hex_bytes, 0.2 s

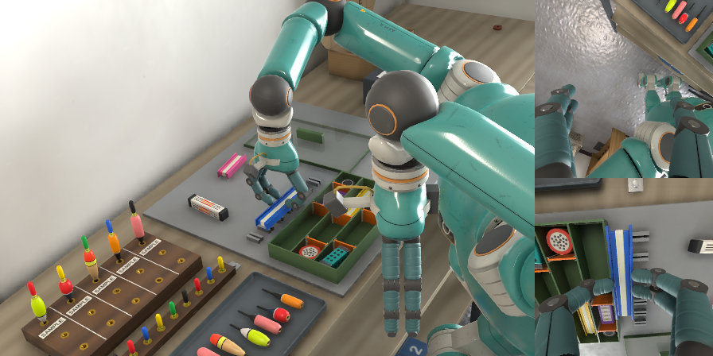R -46 770 1039, -1 100 0, -80 -1 59, 21, tips 0 -21 130, 12 17 131, -12 17 131. L 104 567 598, 0 100 0, 10 0 100, 126, tips 0 75 145, 12 -74 147, -12 -74 147. Base. Camera 1626, -5 56 83, 100 9 0

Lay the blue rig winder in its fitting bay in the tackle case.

8376697FF800800800F1E800800800800800800800800800800800800800800800000800800800800800800800800800800800800
